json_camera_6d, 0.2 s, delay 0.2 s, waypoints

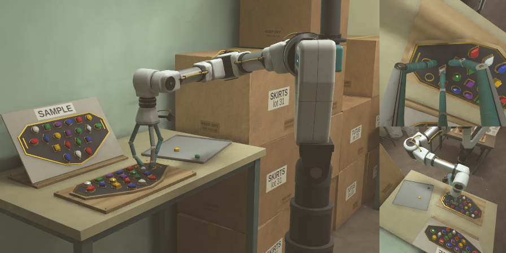R -144 130 1715, -1 97 23, -63 18 -76, 32, tips 0 -23 199, 20 11 199, -19 11 199. Base. Camera 569, 0 -97 -23
{"arm": {"position": [-0.144, 0.130, 1.715], "rotation": [0.776, 0.152, -0.612, -0.631, 0.176, -0.756], "gripper": 0.032, "thumb": [0.000, -0.023, 0.199], "index": [0.020, 0.011, 0.199], "middle": [-0.019, 0.011, 0.199]}, "base": [0.000, 0.000, 0.000]}

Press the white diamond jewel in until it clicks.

{"arm": {"position": [-0.140, 0.145, 1.719], "rotation": [0.776, 0.150, -0.612, -0.630, 0.177, -0.756], "gripper": 0.032, "thumb": [0.000, -0.023, 0.199], "index": [0.019, 0.011, 0.199], "middle": [-0.019, 0.011, 0.199]}, "base": [0.000, 0.000, 0.000]}
